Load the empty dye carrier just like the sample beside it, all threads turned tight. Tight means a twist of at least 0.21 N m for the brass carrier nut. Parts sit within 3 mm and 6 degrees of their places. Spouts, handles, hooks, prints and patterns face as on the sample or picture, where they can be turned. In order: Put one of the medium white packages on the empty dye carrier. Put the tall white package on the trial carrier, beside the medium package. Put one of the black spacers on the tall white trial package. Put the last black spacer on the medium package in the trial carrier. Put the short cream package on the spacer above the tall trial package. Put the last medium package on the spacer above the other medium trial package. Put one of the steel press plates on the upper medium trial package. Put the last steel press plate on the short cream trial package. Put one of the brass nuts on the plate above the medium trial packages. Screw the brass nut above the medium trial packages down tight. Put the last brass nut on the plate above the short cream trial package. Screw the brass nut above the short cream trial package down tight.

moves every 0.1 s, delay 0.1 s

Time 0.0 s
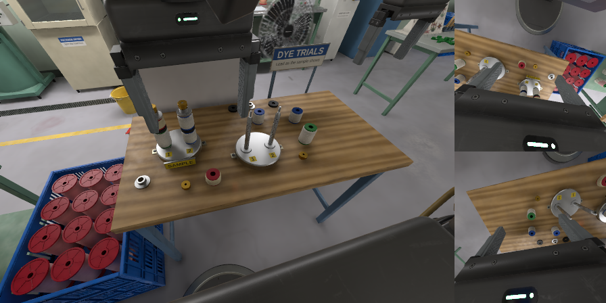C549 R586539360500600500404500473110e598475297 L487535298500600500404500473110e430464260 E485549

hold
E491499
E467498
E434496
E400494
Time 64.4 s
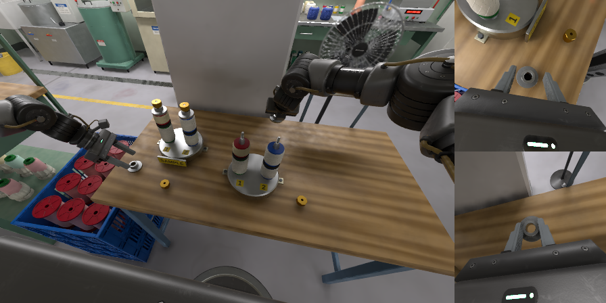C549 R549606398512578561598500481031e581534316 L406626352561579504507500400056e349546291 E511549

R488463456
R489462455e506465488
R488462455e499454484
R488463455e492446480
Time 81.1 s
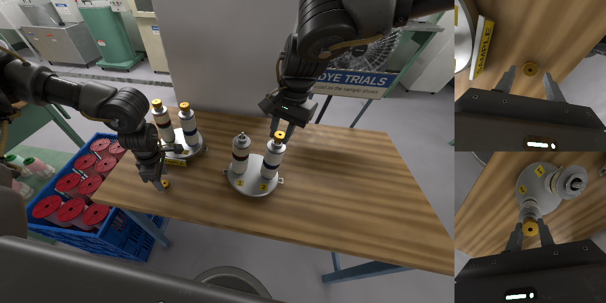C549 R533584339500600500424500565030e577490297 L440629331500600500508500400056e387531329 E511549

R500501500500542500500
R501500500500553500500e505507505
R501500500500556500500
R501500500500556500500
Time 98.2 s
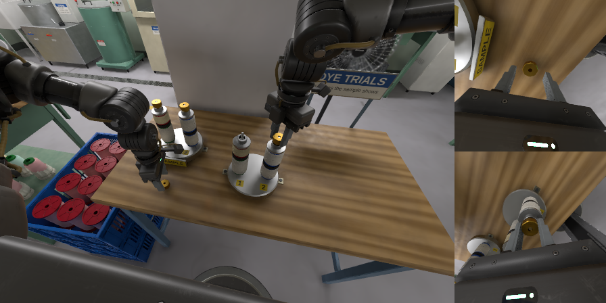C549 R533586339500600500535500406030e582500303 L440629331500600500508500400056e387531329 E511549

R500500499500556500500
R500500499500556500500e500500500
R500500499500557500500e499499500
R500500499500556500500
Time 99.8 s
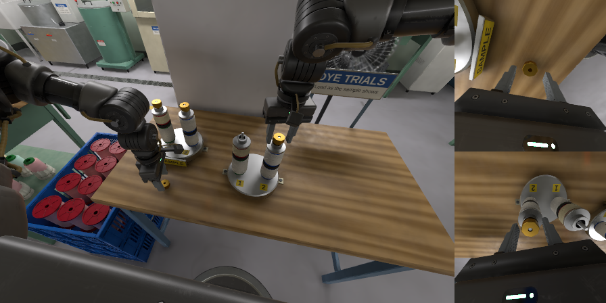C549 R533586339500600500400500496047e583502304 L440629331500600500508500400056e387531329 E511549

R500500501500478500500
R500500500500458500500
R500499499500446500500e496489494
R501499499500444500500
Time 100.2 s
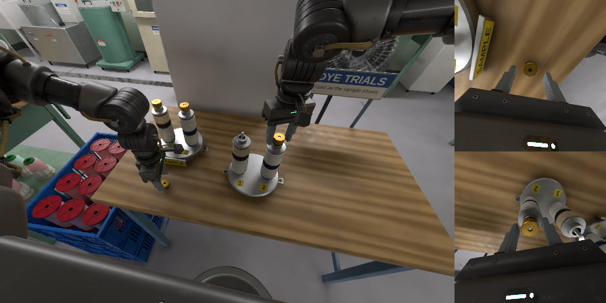C549 R533586339500600500405500468047e582501304 L440629331500600500508500400056e387531329 E511549

R501500500500444500500
R500500500500444500500e495490495
R500500500500444500500
R500500500500444500500
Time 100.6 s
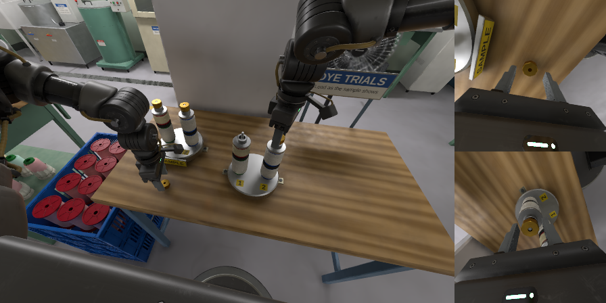C549 R533586339500600500456500410047e581497301 L440629331500600500508500400056e387531329 E511549

R500500499500445500500e493490494
R500500500500444500500
R500499500500444500500
R500500500500444500500
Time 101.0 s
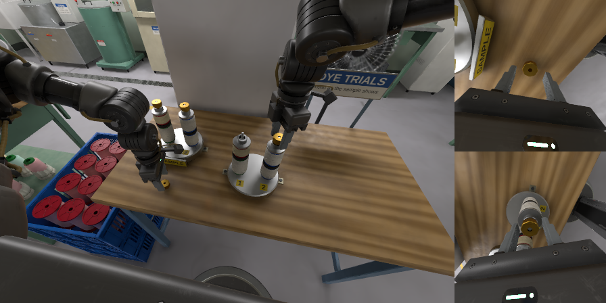C549 R533586339500600500541500409047e577492299 L440629331500600500508500400056e387531329 E511549

R500500500500444500500e492489493
R500500500500445500500
R500499500500443500500
R500500499500444500500e498497497
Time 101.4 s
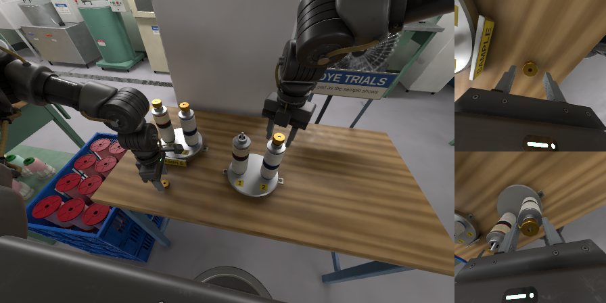C549 R533586339500600500590500455047e575489297 L440629331500600500508500400056e387531329 E511549

R500500500500444501500
R501500500500444501500e501499499
R501499500500443500500e499498499
R500500499500443500500e501501501
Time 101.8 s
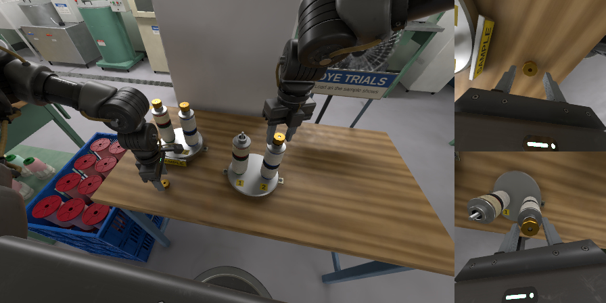C549 R533586339500600500595500532047e574488296 L440629331500600500508500400056e387531329 E511549

R499500500500444500500
R500500500500445500500e501501501
R500500500500444500500
R500500500500445500500e500500500
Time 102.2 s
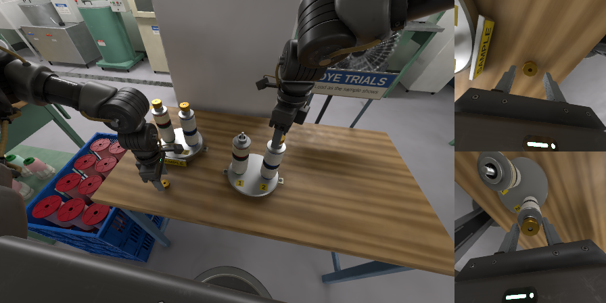C549 R533586339500600500544500590047e573488296 L440629331500600500508500400056e387531329 E511549

R500500500500445500500e501501500
R500499500500444500500
R500500500500444500500e502501500
R500500500500448500500
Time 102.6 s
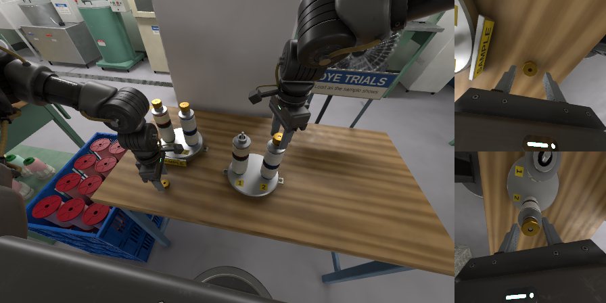C549 R533586339500600500468500595047e573487295 L440629331500600500508500400056e387531329 E511549

R500500500500466500500
R501499500500486500500
hold
R500500500500500500460
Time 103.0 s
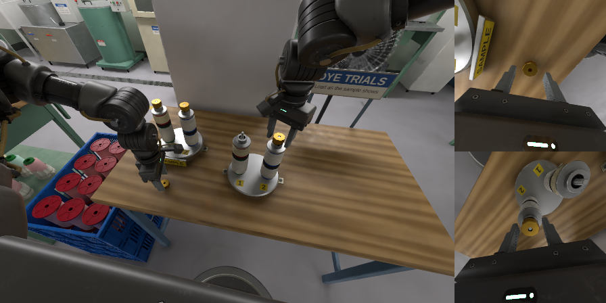C549 R533586339500600500426500568047e573487295 L440629331500600500508500400056e387531329 E511549

R500500500500500500460
R500500500500500500460
R500500499500500500469
R500500499500504500500
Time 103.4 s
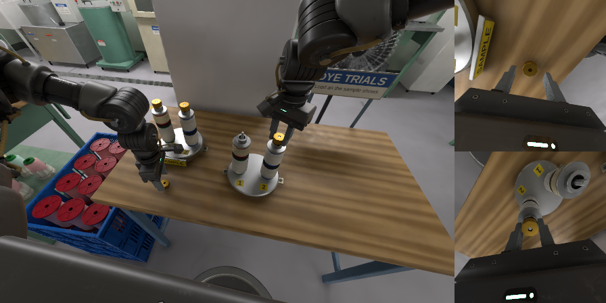C549 R533586339500600500426500567030e573487295 L440629331500600500508500400056e387531329 E511549

R500500499500522500500
R500500499500542500500
R500500499500553500500
R500500499500556500500
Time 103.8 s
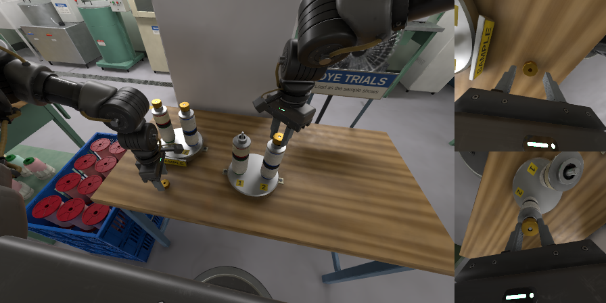C549 R533586339500600500448500586030e574488296 L440629331500600500508500400056e387531329 E511549

R500500499500557500500
R500500499500556500500
R500500499500556500500e506508505
R500500499500556500500
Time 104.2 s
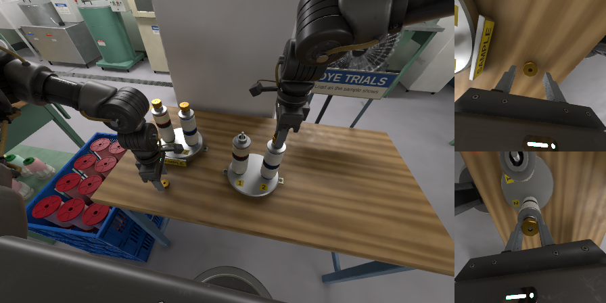C549 R533586339500600500533500595030e578493299 L440629331500600500508500400056e387531329 E511549

R500500499500556500500
R500500499500556500500
R500500499500557500500
R500500499500556500500e505508504
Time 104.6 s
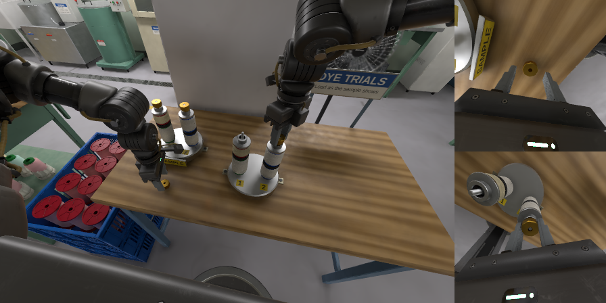C549 R533586339500600500585500552030e580496301 L440629331500600500508500400056e387531329 E511549

R500500499500556500500
R500500499500555500500
R500500499500556500500e502504502
R500500499500556500500e500499500
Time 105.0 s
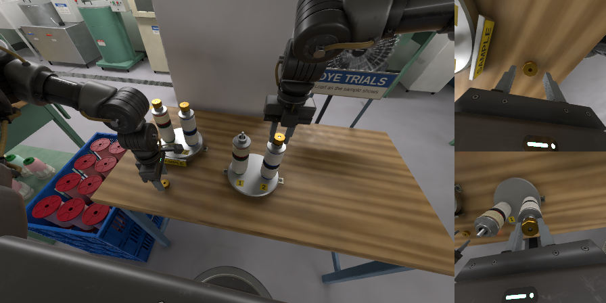C549 R533586339500600500597500477030e582500303 L440629331500600500508500400056e387531329 E511549

R500500499500556500500e500499500
R500500499500555500500e500498499
R500500499500556500500
R500500499500556500500e500500500
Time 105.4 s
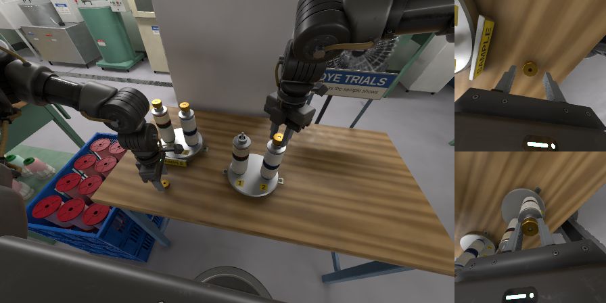C549 R533586339500600500553500415030e582500303 L440629331500600500508500400056e387531329 E511549

R500500499500556500500e499499499
R500500499500556500500
R500500499500557500500e500500500
R500500499500556500500e499499500
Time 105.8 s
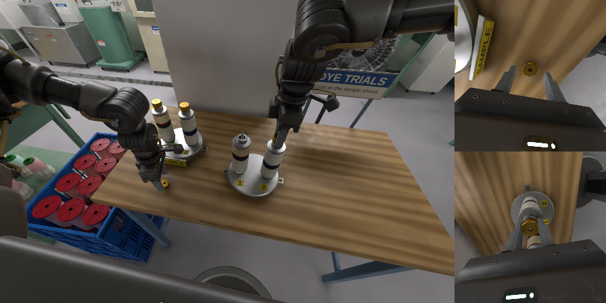C549 R533586339500600500477500403030e582500303 L440629331500600500508500400056e387531329 E511549

R500500499500556500500e500500500
R500500499500555500500e500500500
R500500499500556500500
R500500499500553500500e502504502
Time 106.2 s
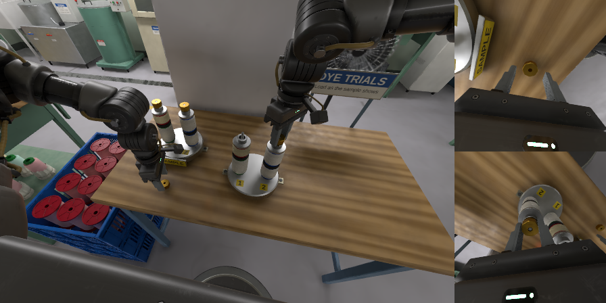C549 R533586339500600500415500447030e582500303 L440629331500600500508500400056e387531329 E511549

R500500499500535500500
hold
hold
hold
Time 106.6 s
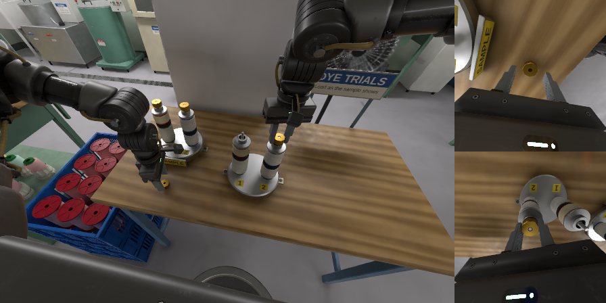C549 R533586339500600500400500495030e583501304 L440629331500600500508500400056e387531329 E511549

R500500499500500500517
hold
hold
hold
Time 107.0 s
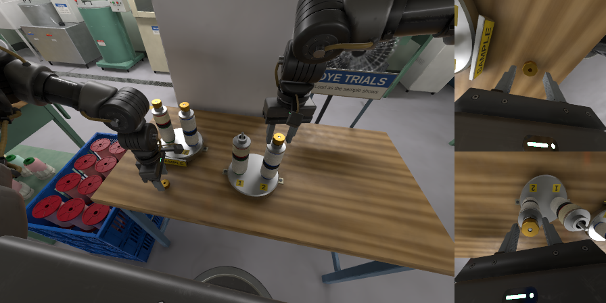C549 R533586339500600500400500495047e583502304 L440629331500600500508500400056e387531329 E511549

R501500501500488500500
R500500500500467500500
R500499500500450500500
R500499500500445500500e495489495
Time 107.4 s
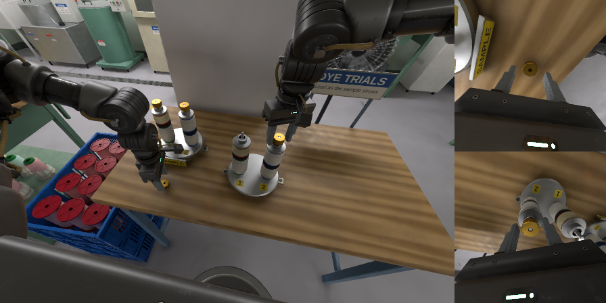C549 R533586339500600500406500467047e582501303 L440629331500600500508500400056e387531329 E511549

R500500500500444500500
R500500499500445500500
R500500499500444500500e494490494
R500500500500443500500
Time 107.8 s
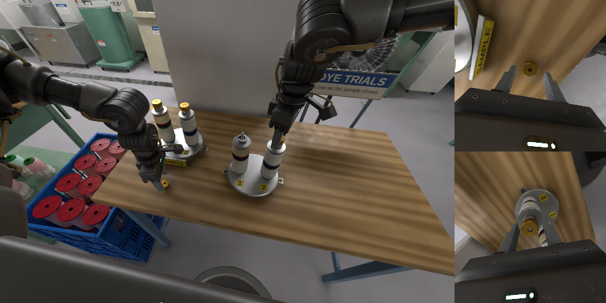C549 R533586339500600500457500410047e581498302 L440629331500600500508500400056e387531329 E511549

R500499500500445500500
R500499500500445500500e493490494
R500500500500444500500
R500500500500444500500
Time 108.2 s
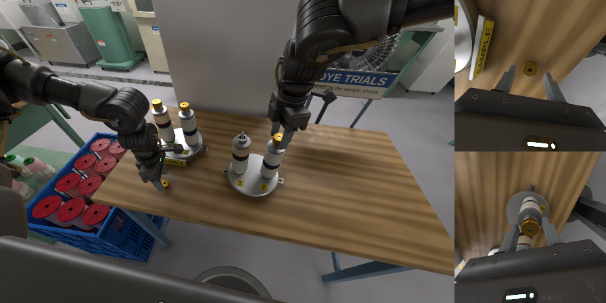C549 R533586339500600500533500406047e578493299 L440629331500600500508500400056e387531329 E511549

R500500500500444500500e493490494
R501500500500444500500
R500500500500444500500
R500500499500444501500
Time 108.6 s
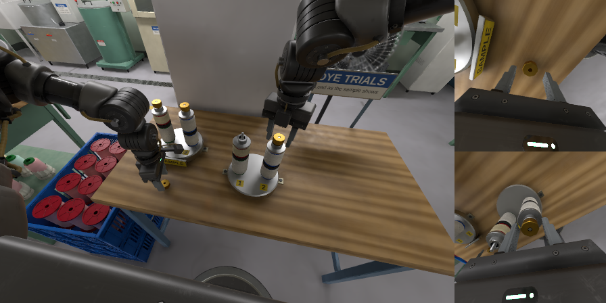C549 R533586339500600500590500457047e575489297 L440629331500600500508500400056e387531329 E511549

R500499500500444501500e499497497
R501499500500444500500e502501500
R500500500500445500500
R500501500500444500500e500499500
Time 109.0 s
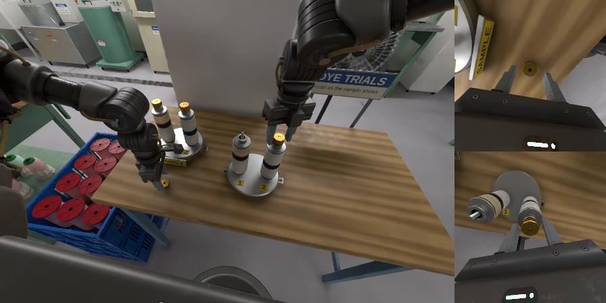C549 R533586339500600500591500542047e573488296 L440629331500600500508500400056e386531329 E511549

R500500500500444500500e501499500
R500500500500444500500e502501500
R500500500500444500500e501501500
R500500500500444500500
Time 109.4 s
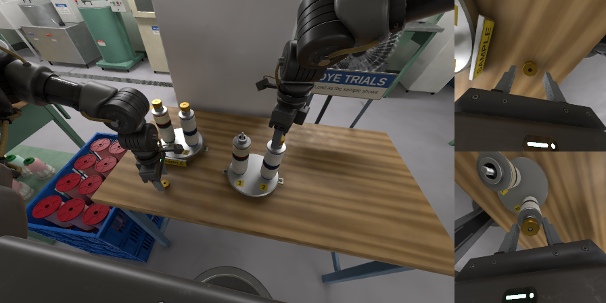C549 R533586339500600500543500590047e574488296 L440629331500600500508500400056e387531329 E511549

R500499500500456500500e503501501
R500500499500476500500
hold
hold
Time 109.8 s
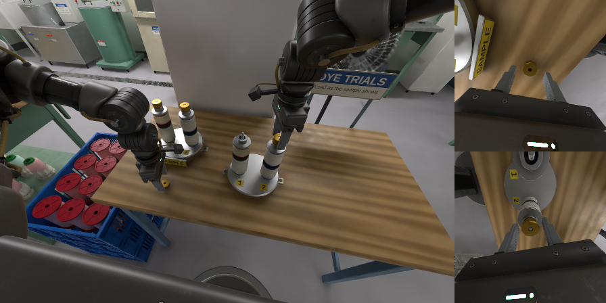C549 R533586339500600500495500600047e574489296 L440629331500600500508500400056e387531329 E511549

R500499500500501500460
R500499500500500500460
R500499500500500500460
R500500500500500500461
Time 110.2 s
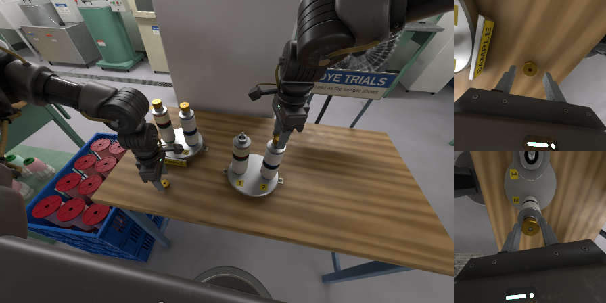C549 R533586339500600500495500600032e574489296 L440629331500600500508500400056e387531329 E511549

hold
hold
R500500499500512500500
R500500499500534500500
R500500499500551500500
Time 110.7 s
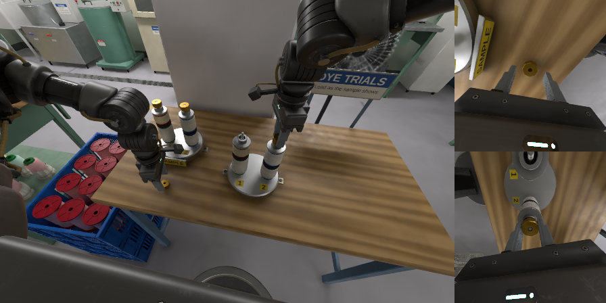C549 R533586339500600500500500600030e574489297 L440629331500600500508500400056e387531329 E511549

R500500499500557500500
R500500500500558500500
R500500500500558500500e507509505
R500500500500559500500
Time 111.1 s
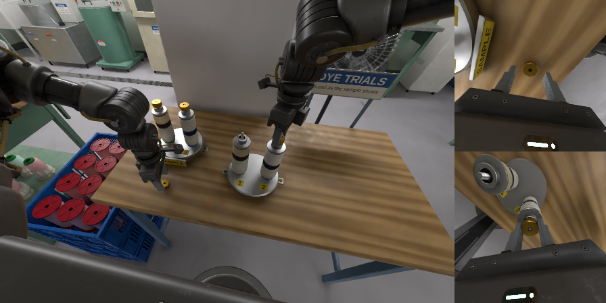C549 R533586339500600500568500574030e578493299 L440629331500600500508500400056e387531329 E511549

R500500500500559500500
R500500500500558500500
R500500500500558500500e506509505
R500500500500558500500
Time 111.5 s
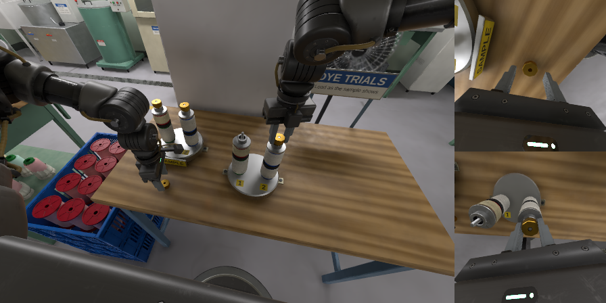C549 R533586339500600500600500501030e580497302 L440629331500600500508500400056e387531329 E511549

R500500500500558500500
R500500500500558500500e504508504
R500500500500558500500e500500500
R500500500500553500500
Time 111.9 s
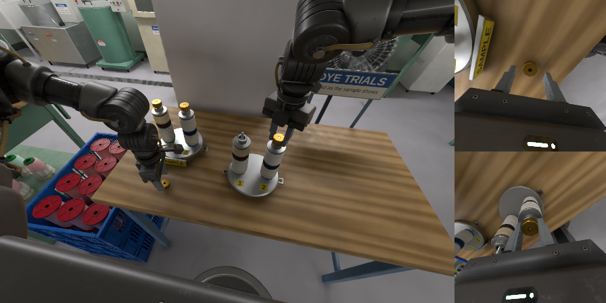C549 R533586339500600500569500428030e582501303 L440629331500600500508500400056e387531329 E511549

R500500500500546500500e501501500
R501500499500541500500e498496498
R501500499500538500500
R501500499500538500500
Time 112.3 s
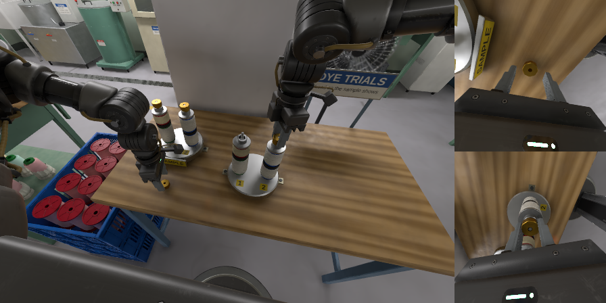C549 R533586339500600500510500400030e582500303 L440629331500600500508500400056e387531329 E511549

R500500499500539500500e501504502
R501500500500532500500e499499499
R501500499500517500500
hold
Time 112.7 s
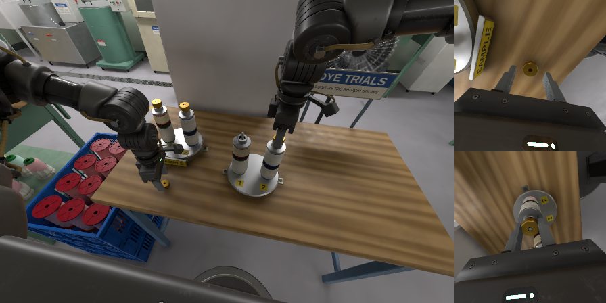C549 R533586339500600500462500408031e582501303 L440629331500600500508500400056e387531329 E511549

hold
hold
R501500499500501500521
hold
hold
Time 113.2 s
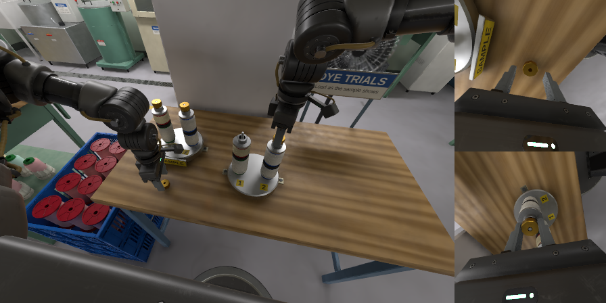C549 R533586339500600500458500409031e583500303 L440629331500600500508500400056e387531329 E511549

hold
hold
hold
hold
hold
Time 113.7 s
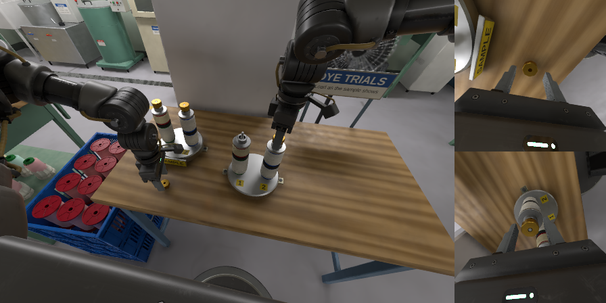C549 R534586339500600500457500410052e583500303 L440629331500600500508500400056e387531329 E511549

R500495500 L500501500500499500500
R501489500500499500500 L501503500500498500500
R505480500500496500500 L501506500500495500500
R511475501500492500500 L500508501500492500500
R518477502500482500500 L500510501500492500500
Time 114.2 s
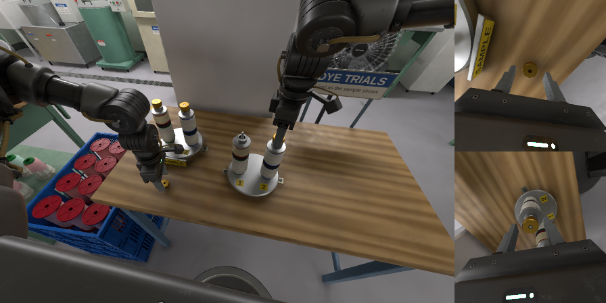C549 R535581339500600500460500408052e584496300 L440631331500600500513500401056e387532329 E511549

R523484501500471499500 L500511500500494500500
R525490501499464499500e508486487 L500511500
R524493502500463498500e506487488 L501509500500499500460
R522496502500463498500e505489489 L500505500500500500460
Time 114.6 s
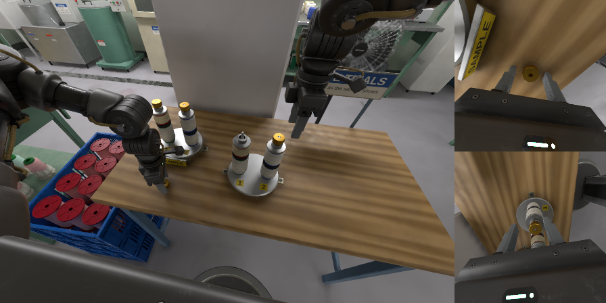C549 R543575340500600500494500400052e586492296 L440634331500600500520500402056e387535330 E511549

R522497501501463497522 L500502500500500500460
R523498502502463496500 L500500500501500500460
R523498502503462496500
R522498503503462495500 L500500499500500500500
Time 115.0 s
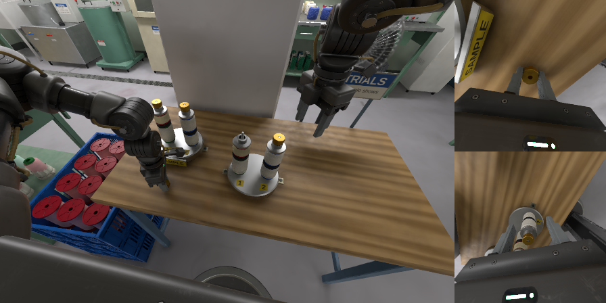C549 R552573340504600502544500410070e589488292 L440636332500600500520500402030e388536330 E511549

R522498503504463495500
R521498504506464495500e513491485 L500500500
R521498504508464495500e519493483
R522497504510464496500e530501484
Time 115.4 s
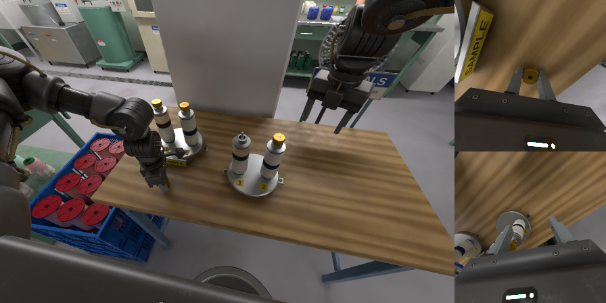C549 R562573342507599513587500450074e596484285 L440636331500600500520500402030e388536330 E511549

R522498504510466497500e537507483
R520498504510471498500
R517498504509476499500
R512497503507483499500
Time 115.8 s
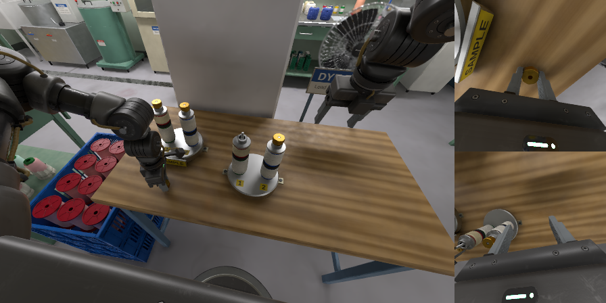C549 R569572344503596527599500489074e606486280 L440636331500600500520500402030e387536330 E511549

R509498502504488500500e519509492
R505499501502494500500e512507497
hold
hold
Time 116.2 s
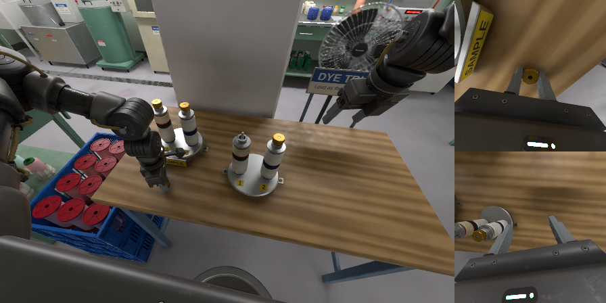C549 R573572345497594534600500508074e615490276 L440636331500600500520500402030e387536330 E511549

hold
hold
hold
L500494500
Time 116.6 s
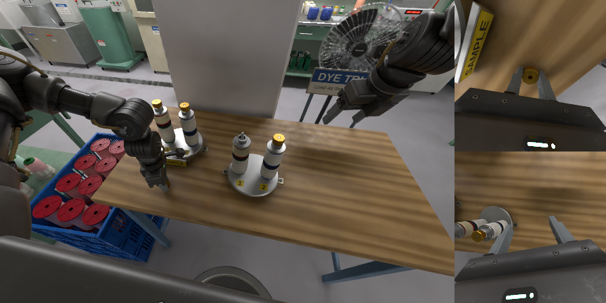C549 R573572345497594534600500508074e615490276 L440636332500600500520500402030e388536330 E511549

L501488500500499501500
L506478501500494500500e506480499
L511471501500487500500
L517466503500476500500
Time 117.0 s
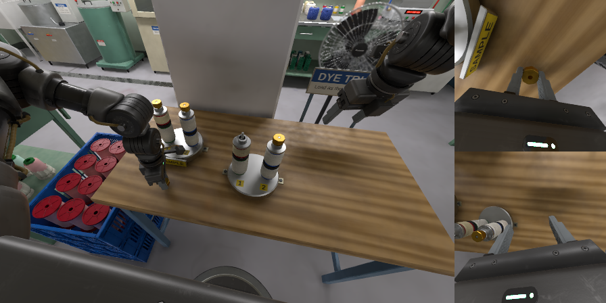C549 R573572344497594534600500507074e615490276 L441632332500600500523500403030e389533330 E511549

L521468504500467500500
L524472505500463500500
L524475505500462500500
L523477504499462500500e522481502
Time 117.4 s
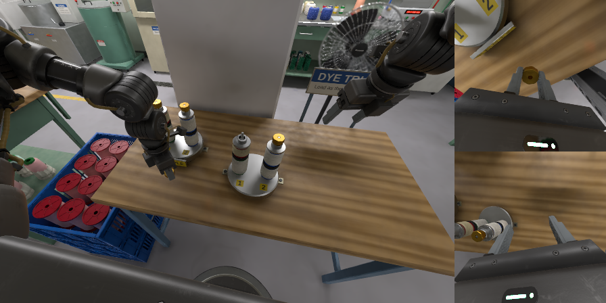C549 R573572345497594534600500507074e615490276 L449619333500600500560500420030e394523331 E511549

L522478504500462500500
L522478504500461500500
L522479503500461500500
L521479504500461500500
